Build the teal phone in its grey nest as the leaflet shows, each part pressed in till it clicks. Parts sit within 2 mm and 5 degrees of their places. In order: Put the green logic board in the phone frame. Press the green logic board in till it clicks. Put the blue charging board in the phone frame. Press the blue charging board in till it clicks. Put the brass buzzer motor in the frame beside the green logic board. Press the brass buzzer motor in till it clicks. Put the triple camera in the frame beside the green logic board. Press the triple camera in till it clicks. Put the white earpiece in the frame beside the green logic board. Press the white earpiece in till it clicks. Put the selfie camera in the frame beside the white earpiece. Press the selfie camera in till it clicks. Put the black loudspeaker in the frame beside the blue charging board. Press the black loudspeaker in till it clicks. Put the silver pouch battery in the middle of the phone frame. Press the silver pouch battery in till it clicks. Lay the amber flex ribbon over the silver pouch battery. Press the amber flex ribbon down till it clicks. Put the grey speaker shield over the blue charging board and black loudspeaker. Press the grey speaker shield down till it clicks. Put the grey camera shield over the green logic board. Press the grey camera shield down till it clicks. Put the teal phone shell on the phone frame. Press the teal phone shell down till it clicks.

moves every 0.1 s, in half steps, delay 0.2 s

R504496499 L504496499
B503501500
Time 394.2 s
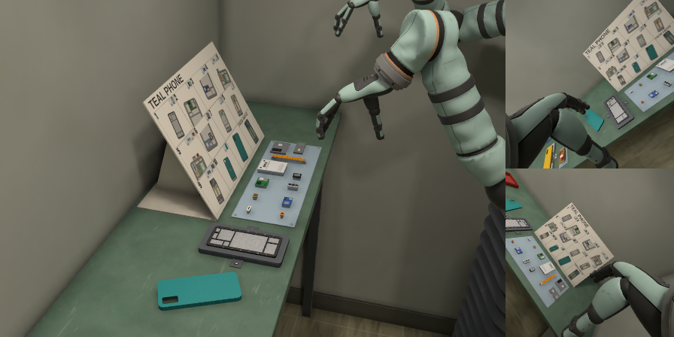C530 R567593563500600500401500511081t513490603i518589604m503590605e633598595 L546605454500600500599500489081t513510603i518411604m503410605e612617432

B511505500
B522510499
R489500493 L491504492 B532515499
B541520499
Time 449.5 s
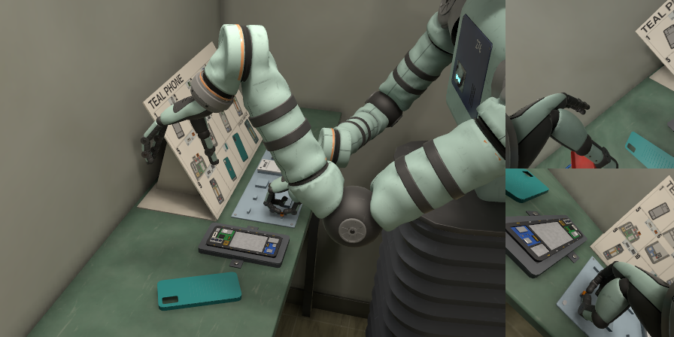C530 R521673489500600500404500526000t515530590i516546591m506536561e584635546 L476605431500600500599500488081t513510603i518411604m503410605e541617410

R479464488500502500500t501506498m500500497
R458462481500504500500t501506497i501494497
R433472470500504500500
R418484462500504500500t501507497m500500497e428470450
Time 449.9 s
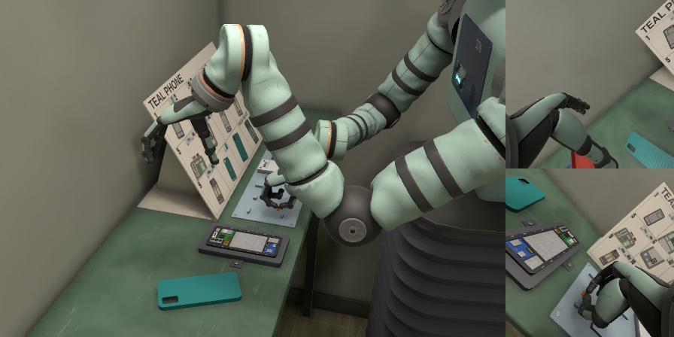C530 R515667487500600500404500528000t515531590i516546592m506536557e581634541 L476605431500600500599500488081t513510603i518411604m503410605e541617410

R411492461500506500500e425460447
R411498461501506502500e430456443
R422506463499506503500e440458446
R437514471499504503500m500501498
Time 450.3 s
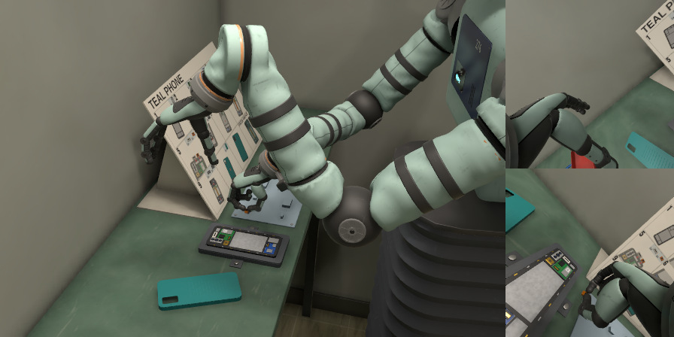C530 R498665479501600500405501531000t515531591i516546592m506536555e569629532 L476605431500600500599500488081t513510603i518411604m503410605e541617410

R461522484
R482524496499502503500
R496516499
hold
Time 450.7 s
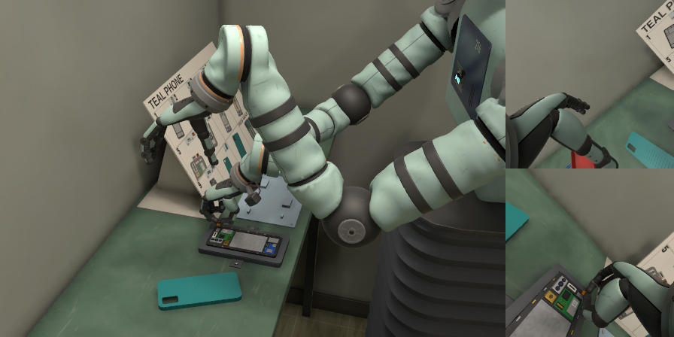C530 R487670474501600500406500534000t515531591i516546592m506537553e559621522 L476605431500600500599500488081t513510603i518411604m503410605e541617410

hold
hold
R503500503498500501500
R501502504496498501500
R501502504
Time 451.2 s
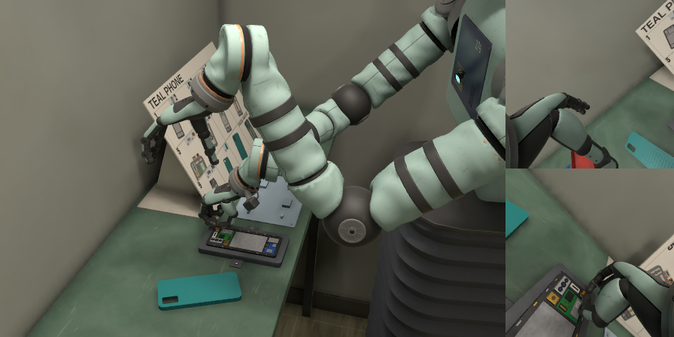C530 R486671474500600500406500534000t515531591i516546592m506537553e559621522 L476605431500600500599500488081t513510603i518411604m503410605e541617410

R503500501t501505498i501495498
Rt500502499i500498499
Rt500499500i500501500
R503498501t500498500i500502500
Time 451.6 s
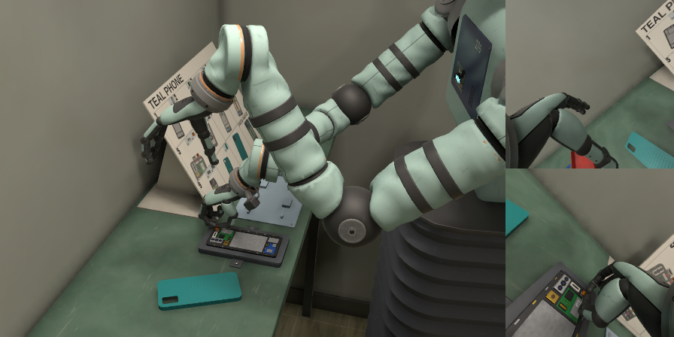C530 R486672474499600498406500534000t515531591i516546592m506537553e559622522 L476605431500600500599500488081t513510603i518411604m503410605e541617410

Rt500497500i500503500
Rt500496500i499506500m500499503
Rt500497500m500499504
Ri499503500m500499504
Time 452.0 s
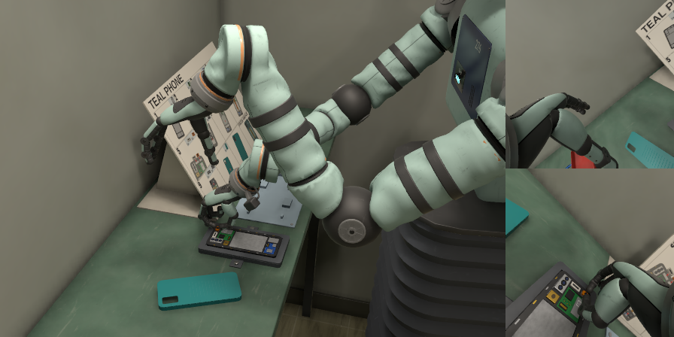C530 R486672474499600498406500534000t515529591i516548592m506537553e559622522 L476605431500600500599500488081t513510603i518411604m503410605e541617410

Rm500500504
Rm500500504
R502496499
R502492499
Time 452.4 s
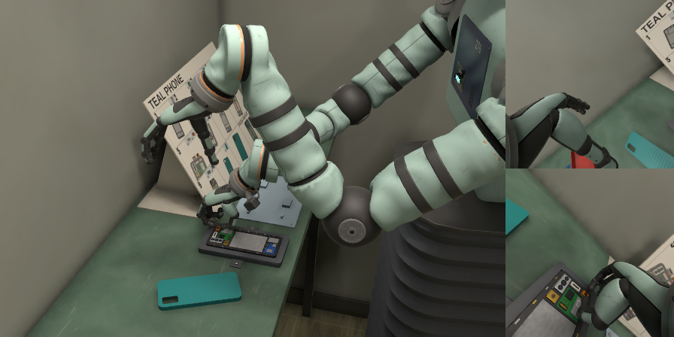C530 R486672474499600498406500534005t515527591i515552592m506536558e559622522 L476605431500600500599500488081t513510603i518411604m503410605e541617410

R504488501499500498500t500498500i500503500m500500501
R510488499496500489500t500497500m500500502
R515490495495500480500
R518494492495500479500
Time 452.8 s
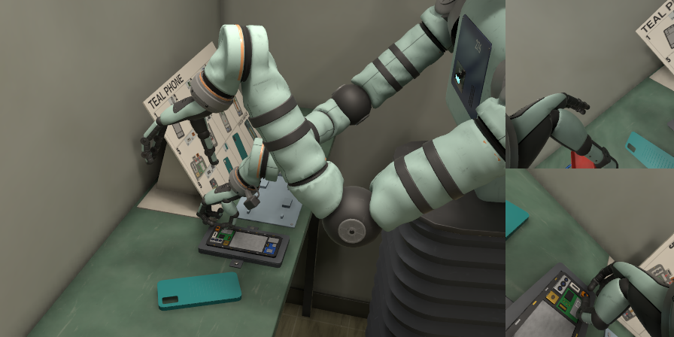C530 R486671474500600498406501534006t515526591i515552592m506536560e559622522 L476605431500600500599500488081t513510603i518411604m503410605e541617410

R519496494495500480500
R513496496498500488500
hold
Rm500500501
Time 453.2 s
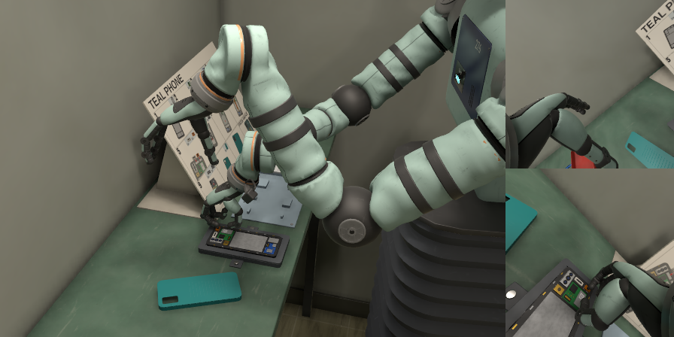C530 R490670472516599494407517533009t515524591i515555592m506536562e559621520 L476605431500600500599500488081t513510603i518411604m503410605e541617410

hold
R503498501
R503506501
R503516501
R503520501i499501500
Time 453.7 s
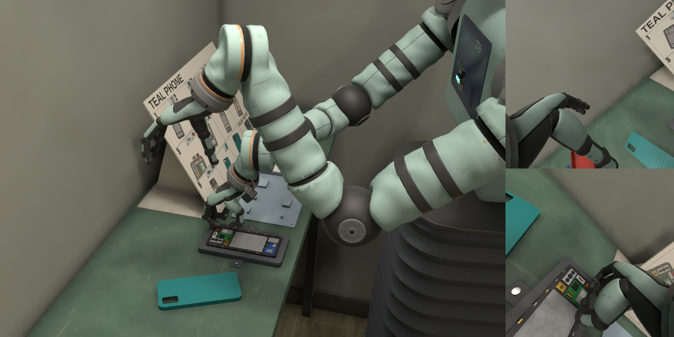C530 R491671472517598494407518533010t515523591i515555592m506536563e559621520 L476605431500600500599500488081t513510603i518411604m503410605e541617410

R503524501
R504526501
R506526500i498505506
R506524500i498507508
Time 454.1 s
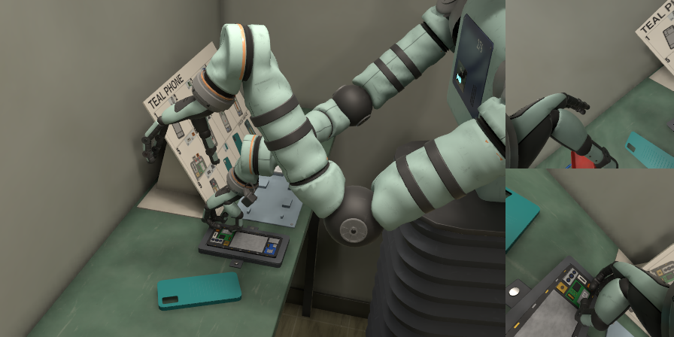C530 R490673472515599494407516533008t515523591i516551586m506536563e559621519 L476605431500600500599500488081t513510603i518411604m503410605e541617410

Ri498508509
Ri497509509
Ri497511510
Ri497512511
Ri496513511
R500496500499500498500i496514511
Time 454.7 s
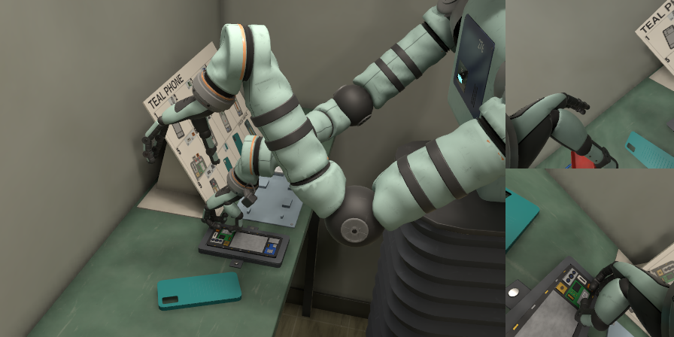C530 R490673472514599494407515533008t515523590i516551586m506536563e559621519 L476605431500600500599500488081t513510603i518411604m503410605e541617409

R503484501501500496500i496515511
R510476509t500498500i497515506
R530462532503498501500i498513503
R550452559502498506500i499504498
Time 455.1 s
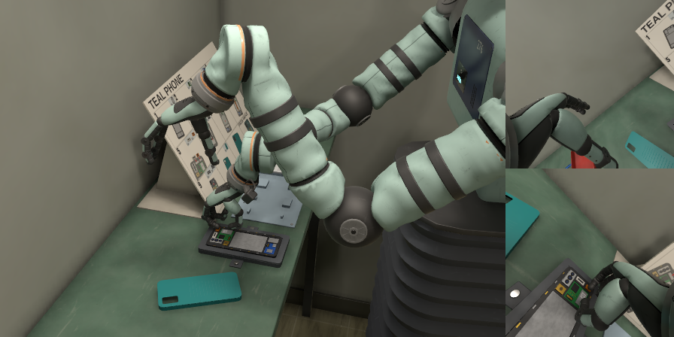C530 R490670472515599494407516533012t515523591i513559596m506536563e559621519 L476605431500600500599500488081t513510603i518411604m503410605e541617409

R560464579502498506500i501493495e549534576
R566484588504498505500i502490495e558530584
R567496591504498505500i502492496e565524586
R567498591504496505500e570516588
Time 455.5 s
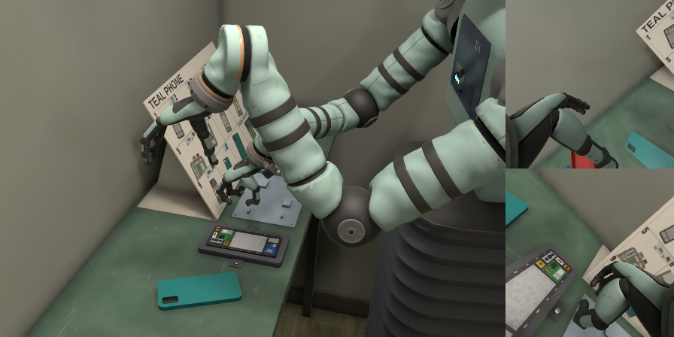C530 R500663485511599496406512532016t515521591i513563595m506536563e567628531 L476605431500600500599500488081t513510603i518411604m503410605e541617410

R566500590504496505500e574508587
R566500590504498507500e576498586
R567498591504498507500e578486588
R566498590502498506500e580476587
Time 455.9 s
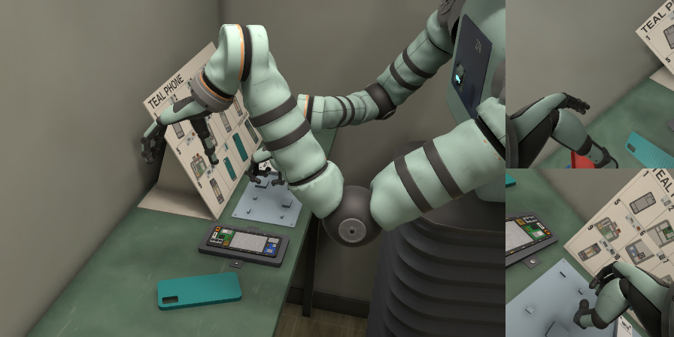C530 R514663505506600498405506530013t515521591i515557592m506536563e582631550 L476605431500600500599500488081t513510603i518411604m503410605e541617410

R562498583502498506500e575468578
R553498571503498503500e567464566
R538500550503498503500e550470547
R525504532e531480530
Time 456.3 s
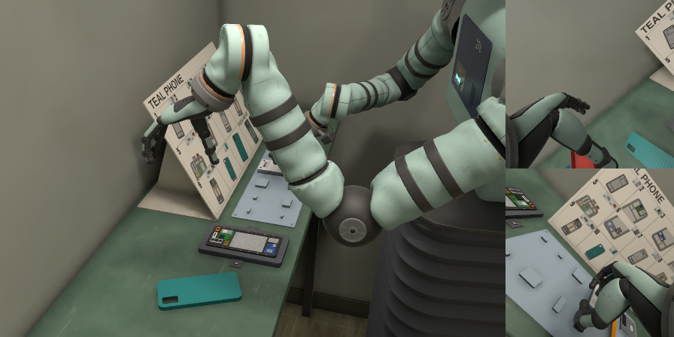C530 R529663526501600500404501528013t515521591i515557592m506536563e603625573 L476605432500600500599500488081t513510603i518411604m503410605e541617410

R513502514e515490514
hold
hold
hold
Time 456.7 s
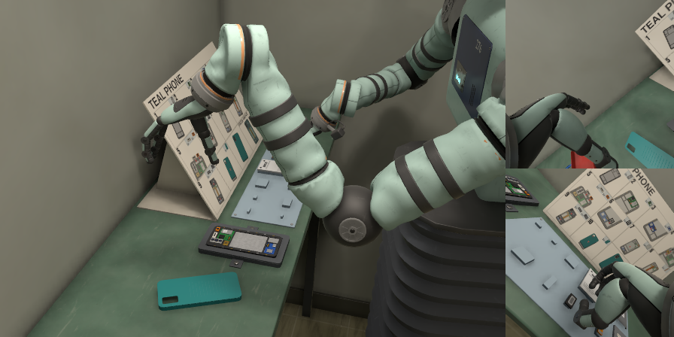C530 R532664530500600501404499527013t515521591i515557592m506536563e607622576 L476605431500600500599500488081t513510603i518411604m503410605e541617410

hold
R502498499
R502510499
R503530497
R504540494498498501500
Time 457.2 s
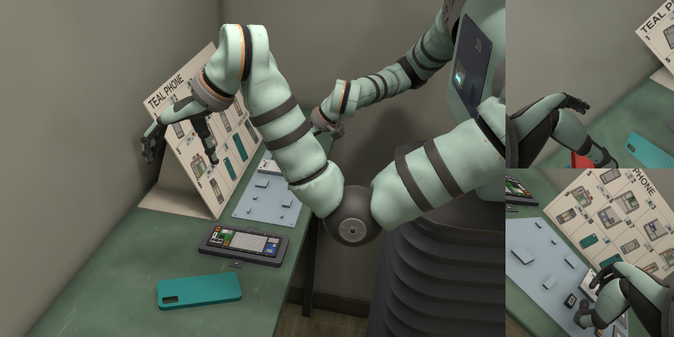C530 R532664530500600501404500527013t515521591i515557592m506536563e607622576 L476605431500600500599500488081t513510603i518411604m503410605e541617410

R503538497
R502526499
R503512497
hold
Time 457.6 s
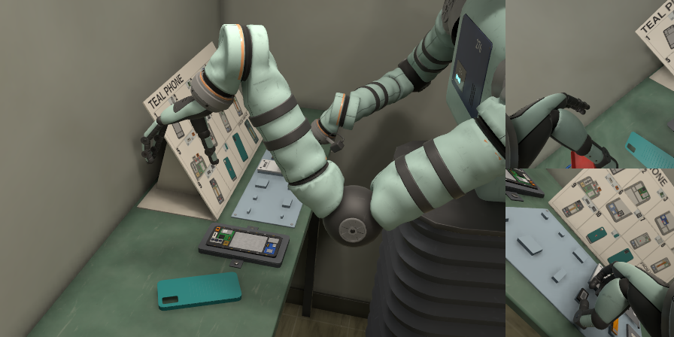C530 R532672530500600500404500527013t515521591i515557592m506536563e609623575 L476605431500600500599500488081t513510603i518411604m503410605e541617410

R502496499
Rt500503500i500495500
hold
Rt500503500i500495500
Rt500503500i501495500
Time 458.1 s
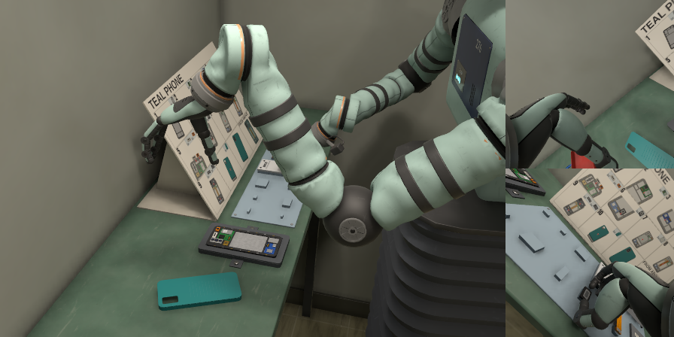C530 R532673530500600500404500527012t515522591i515557592m506536563e609623575 L476605431500600500599500488081t513510603i518411604m503410605e541617410

Rt499499500i500499500
Rt500501499i501497499m500500499
Rt500502498i501497498m500500498
Rm500500497
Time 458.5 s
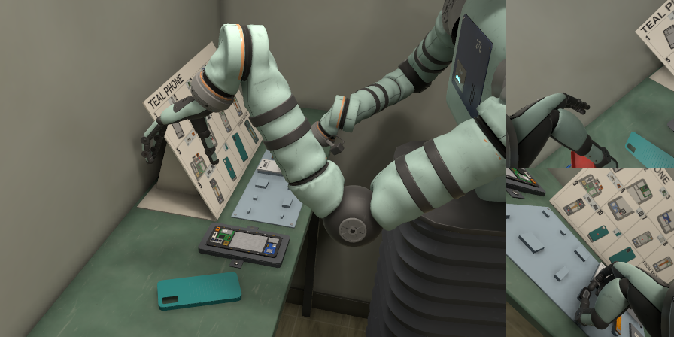C530 R532673530500600500404500527008t514523591i515552592m506536563e609623575 L476605431500600500599500488081t513510603i518411604m503410605e541617410

R501490497t500504498i500495498
R501476496t500505498m500500497
R495464480i501494497m500500497
R489460455i501493497e468520473
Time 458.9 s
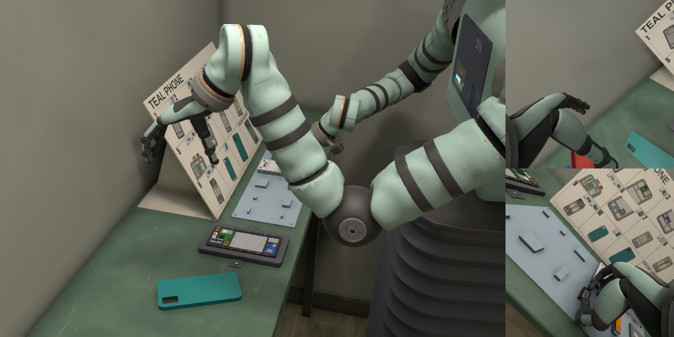C530 R532673530500600500404500527008t515524590i515552592m506536560e609623575 L476605431500600500599500488081t513510603i518411604m503410605e541617410

R481466426t501506498m500500497e453536448
R478482404e447546425
R475492394e447546410
R474496393i501493497m500500498e447538406
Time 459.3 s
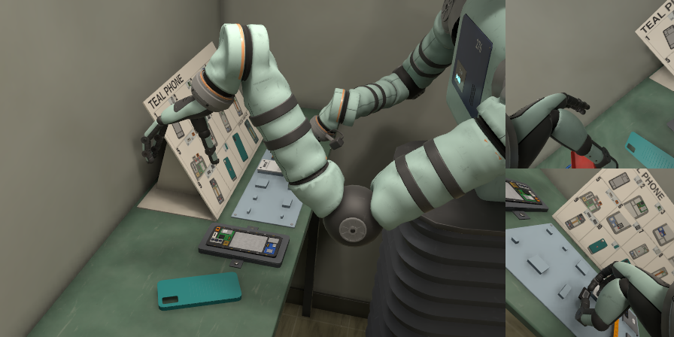C530 R529665518500600500404500527008t515524591i515552592m506536556e600631564 L476605432500600500599500488081t513510603i518411604m503410605e541617410

R475496394e449528405
R475496394500500500500e452520407
R475496394t500507497m500501499e452510407
R475498394e455502410
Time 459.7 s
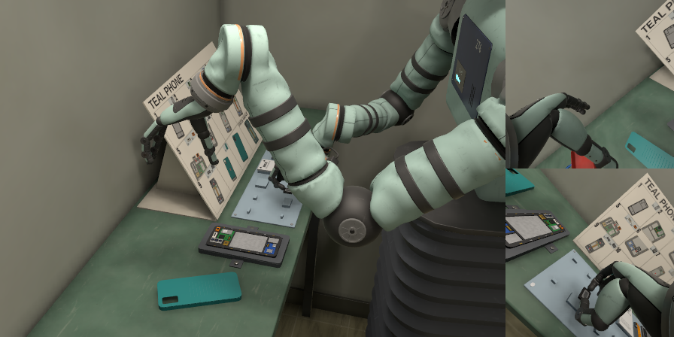C530 R523665498500600500404500527008t515524591i515552592m506536554e592636549 L476605431500600500599500488081t513510603i518411604m503410605e541617410

R476500403e457494417
R479508412e462488431
R485518436e471488451
R494526464e484492478
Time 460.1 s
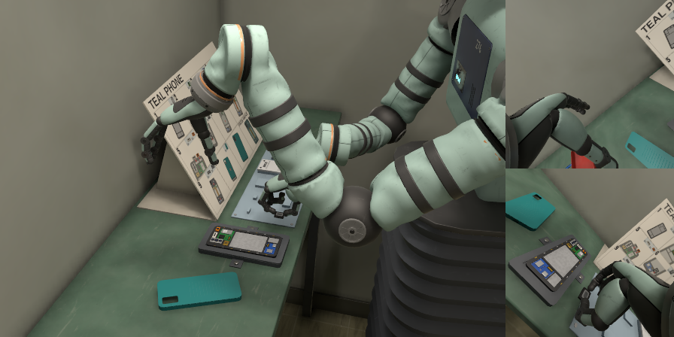C530 R518665475501600501404500527008t515524591i515552592m506537553e582637528 L476605431500600500599500488081t513510603i518411604m503410605e541617410

R498524488
hold
hold
hold
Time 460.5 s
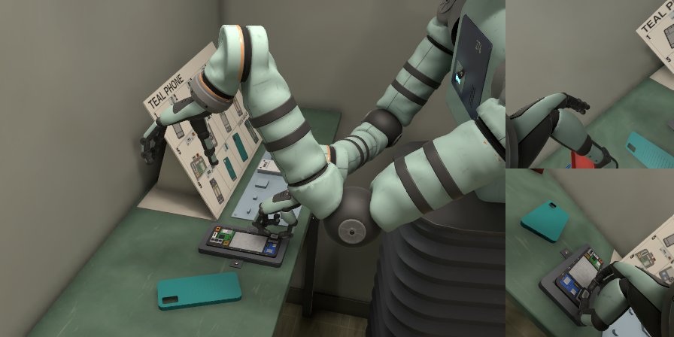C530 R515671465500600501404500527008t515524591i515552592m506537553e578635521 L476605431500600500599500488081t513510603i518411604m503410605e541617410

R503498501
R503500501496500501500
R501502504490500501500
R499502504489500499500
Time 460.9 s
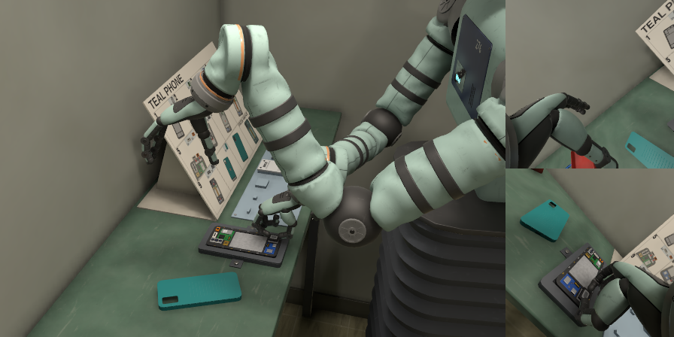C530 R515671465500600500404500527008t515524591i515552592m506537553e578636522 L476605431500600500599500488081t513510603i518411604m503410605e541617410

R501502504
R503500501498500501500t501504498i501496498
Rt501500500i500499500
Rt500499500i500501500
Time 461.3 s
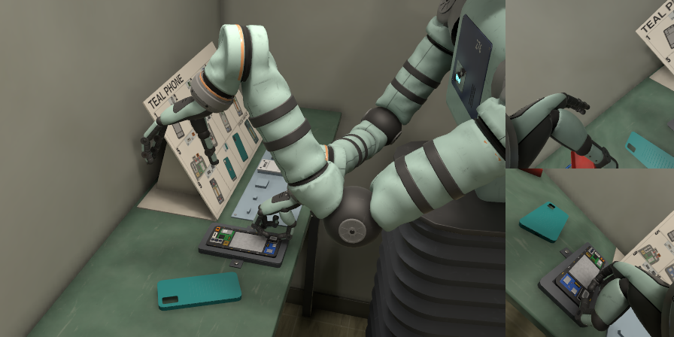C530 R515672466500600495404502527008t515524591i515552592m506537553e579636524 L476605431500600500599500488081t513510603i518411604m503410605e541617410

Rt499498500i499502500
Rt499497500i500503500
Rt499497500i499505500m500500502
Rt500499500m500500505
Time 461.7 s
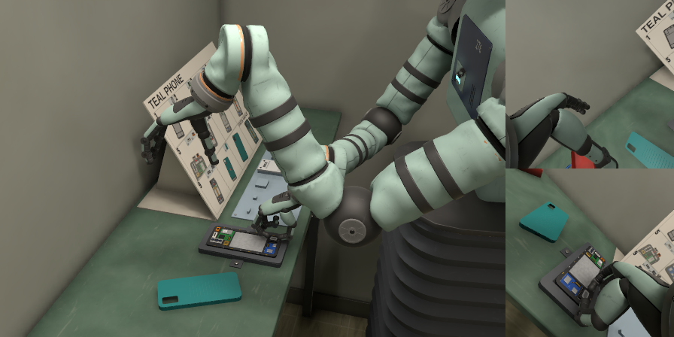C530 R515672465500600494404501527009t515523591i515552592m506537553e579636524 L476605431500600500599500488081t513510603i518411604m503410605e541617410

Rm500499506
R503494501m500499506
R503490501
R506488498500500494500m500500503
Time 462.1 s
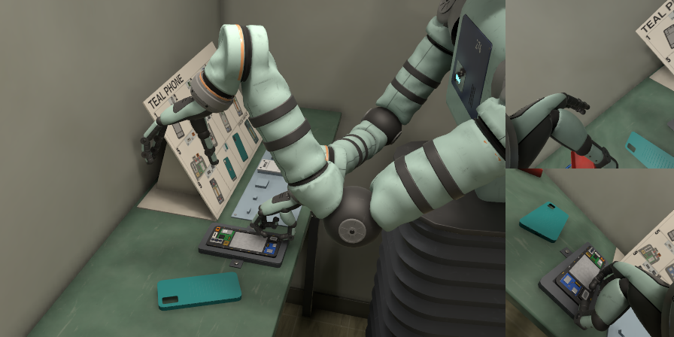C530 R515672465500600494404501527014t514521591i514557592m506537557e579636524 L476605431500600500599500488081t513510603i518411604m503410605e541617410

R513488496501500483500
R519492494501500478500
R523496492501500478500
R519498494501500485500
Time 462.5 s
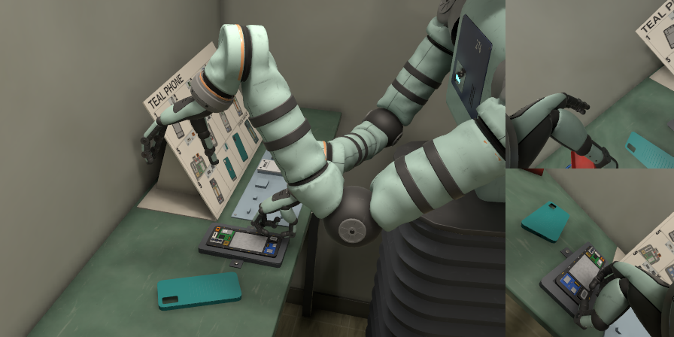C530 R516670465506600494404507527013t514521591i514557592m506536562e579636522 L476605431500600500599500488081t513510603i518411604m503410605e541617410

hold
R504496501
hold
hold
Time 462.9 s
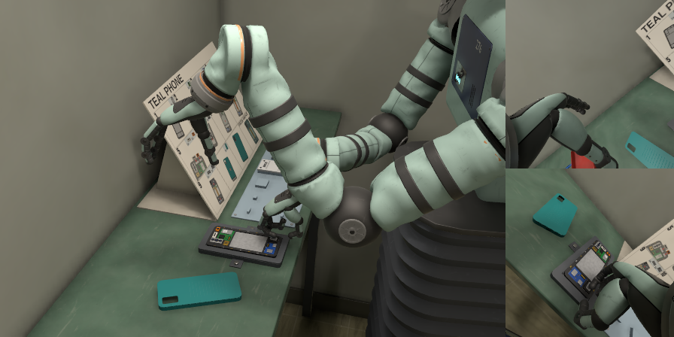C530 R520670464517598495405518527013t514521591i514557592m506536562e580637518 L476605431500600500599500488081t513510603i518411604m503410605e541617410

R502502499
R502512499
R501520502
R503526501
R504528501
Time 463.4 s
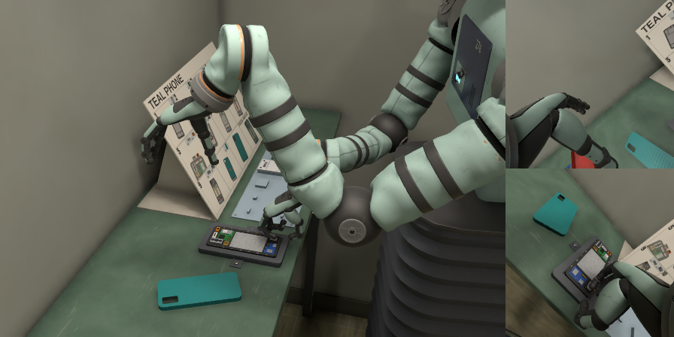C530 R520671464516599495405517527013t514521591i514556590m506536562e580637518 L476605431500600500599500488081t513510603i518411604m503410605e541617410

R506526500i499504504
Ri499505506
R508524497i498507508
Ri498508509
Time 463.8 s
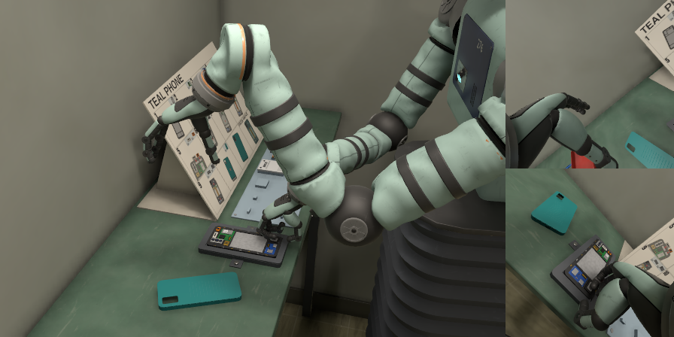C530 R519673464514599495405515527011t514521591i515553586m506536562e580636519 L476605431500600500599500488081t513510603i518411604m503410605e541617409

Ri498509510
Ri497510511
Ri497511511
R508526499i497512511
R508514499500494494500i497513510
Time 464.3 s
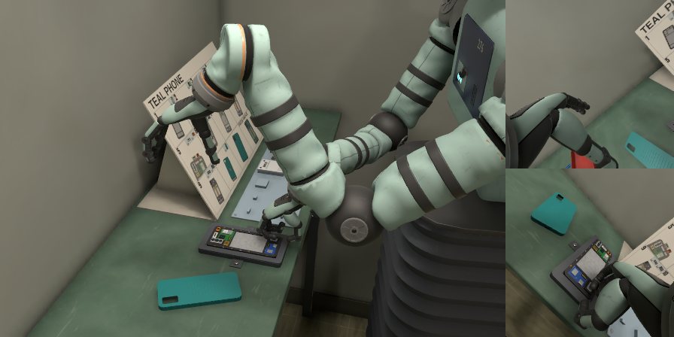C530 R519672464514599495405515527011t514521591i515553587m506536562e580636519 L476605431500600500599500488081t513510603i518411604m503410605e541617409

R508490499500488494500
R506472511501478496500t499495499i497519506
R500460532500468500500t499490500i497524501
R500462551499464503500t498485504i499519500e483486580
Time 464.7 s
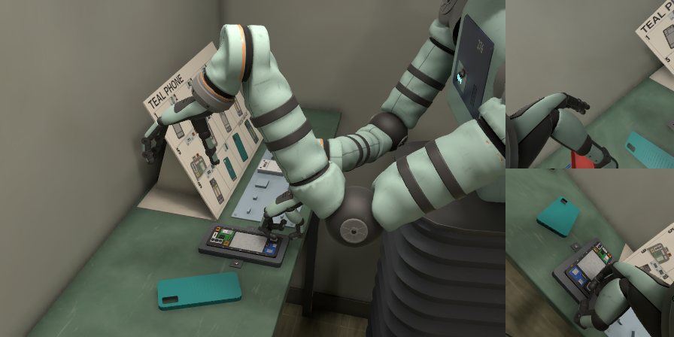C530 R520669464515599496403516518017t514521591i513564597m506536562e580637521 L476605431500600500599500488081t513510603i518411604m503410605e541617409

R502476563497462503500t499488504i501505499e481476599
R502488569497462503500i501496499e492474600
R500494570497464503500i501493499e500472595
R500496568499464503500
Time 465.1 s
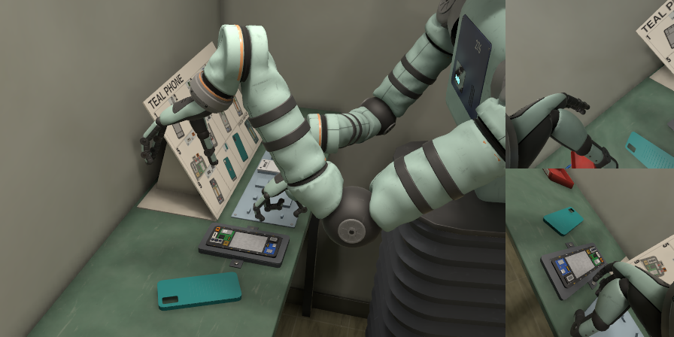C530 R519664477513599499401513490038t513506594i512577596m506536562e578633540 L476605431500600500599500488081t513510603i518411604m503410605e541617410

R499498566499462503500
R499498566499462503500
R500498568497464503500
R500498568497462503500
